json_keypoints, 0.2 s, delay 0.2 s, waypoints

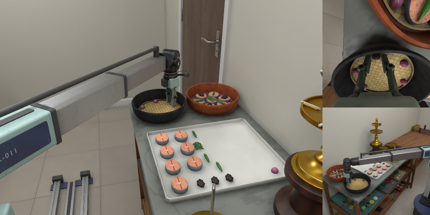R 817 -662 34, 0 -1 -100, -94 -35 0, 29. Base. Camera -326 -384 647, 86 -17 -48, -21 -98 -3
{"arm": {"points": [817.3, -661.4, 153.5, 840.4, -653.7, 33.5, 794.3, -670.7, 33.6]}, "base": [0.0, 0.0, 0.000]}

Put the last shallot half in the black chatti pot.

{"arm": {"points": [800.6, -668.9, 216.3, 823.0, -660.7, 96.1, 776.8, -677.5, 96.4]}, "base": [0.3, 0.0, 0.000]}
